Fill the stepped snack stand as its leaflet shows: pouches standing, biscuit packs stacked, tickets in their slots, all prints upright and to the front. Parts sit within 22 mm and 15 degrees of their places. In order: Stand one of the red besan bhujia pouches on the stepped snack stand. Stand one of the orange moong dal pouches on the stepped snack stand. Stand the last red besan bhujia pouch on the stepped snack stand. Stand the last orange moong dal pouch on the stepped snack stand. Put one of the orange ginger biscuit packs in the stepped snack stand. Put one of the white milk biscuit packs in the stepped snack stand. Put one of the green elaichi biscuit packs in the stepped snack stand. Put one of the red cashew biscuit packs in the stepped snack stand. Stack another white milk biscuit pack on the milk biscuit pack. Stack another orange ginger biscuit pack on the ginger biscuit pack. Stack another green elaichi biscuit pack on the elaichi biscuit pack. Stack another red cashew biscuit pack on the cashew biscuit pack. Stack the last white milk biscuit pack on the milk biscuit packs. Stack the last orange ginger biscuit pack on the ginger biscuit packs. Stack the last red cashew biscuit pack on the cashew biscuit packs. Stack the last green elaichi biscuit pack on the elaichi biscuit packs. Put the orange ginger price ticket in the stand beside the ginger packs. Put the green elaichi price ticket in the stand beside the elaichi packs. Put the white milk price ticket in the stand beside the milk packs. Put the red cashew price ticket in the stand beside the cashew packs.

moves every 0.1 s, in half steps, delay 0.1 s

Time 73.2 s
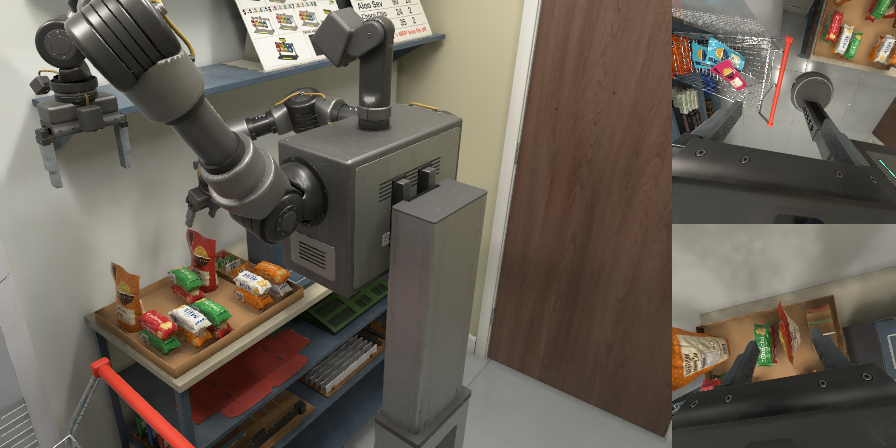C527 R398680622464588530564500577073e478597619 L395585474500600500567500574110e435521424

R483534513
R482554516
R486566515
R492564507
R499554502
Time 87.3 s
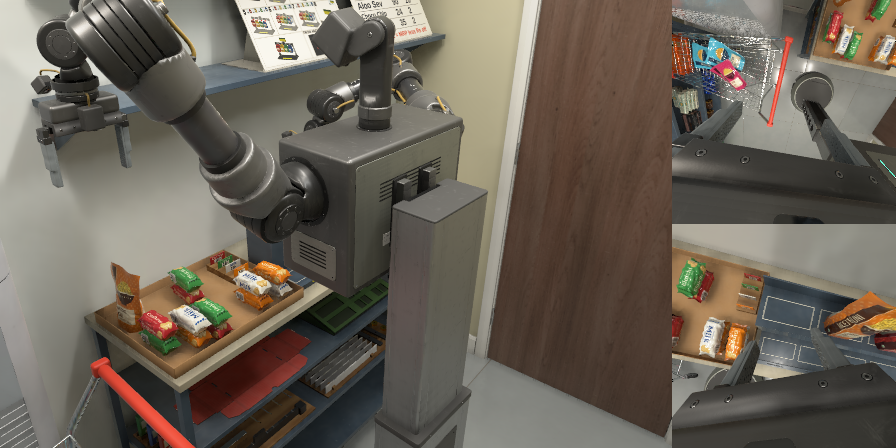C527 R462665644460587530531482593072e540579657 L395585474500600500567500574110e435521424

R406528417489560505500e315494413
R397528449492560507500e342492405
R388528496492558509500e382510419
R384528539492554509500e417532439
R393528570494548508500
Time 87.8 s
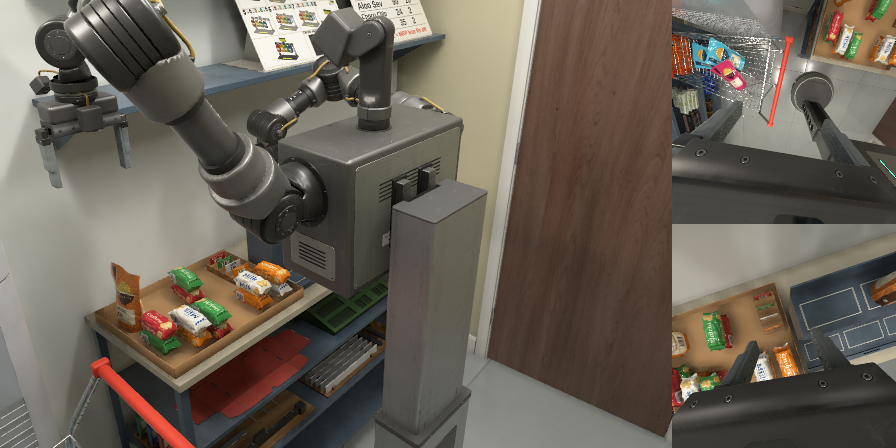C527 R432673633476588541578493562072e493581634 L395585473500600500567500574110e435521424

R401526582496542507500
R415524578496534507500
R428520567498528507500
R445514552500520506500
R464508534501510504500
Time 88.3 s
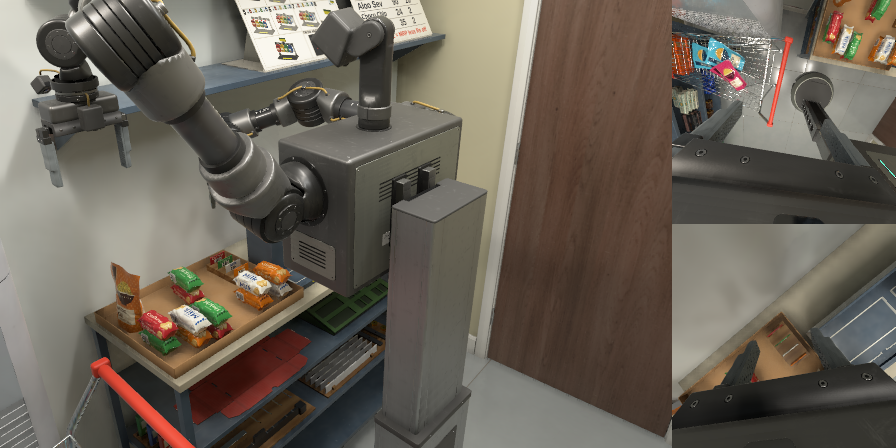C527 R412679650484589543593499537072e480592623 L395585474500600500567500574110e435521424

R485502519501504502500
hold
hold
hold
hold
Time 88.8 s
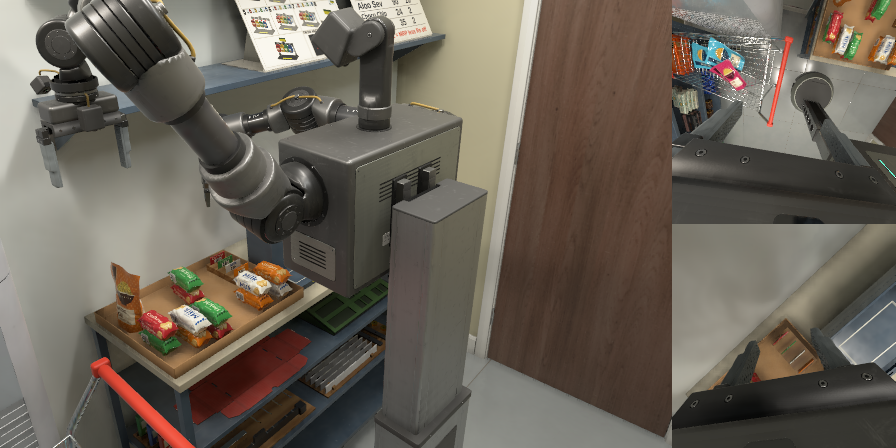C527 R409680653484588544594500534072e476597617 L395585474500600500567500574110e435521424

hold
hold
R498500501
hold
hold
